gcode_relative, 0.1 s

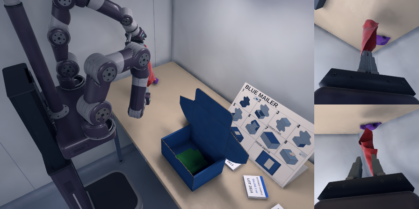R 382 23 192, 60 77 -21, -79 62 0, 30. L 462 159 365, 41 15 -90, -48 87 -7, 2. Base. Camera -64 -870 951, 38 65 -66, 85 -53 -3

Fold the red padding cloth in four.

T2 G91 G1 X0.0 Y0.0 Z0.0 A0.0 B0.0 C0.0 S0.0
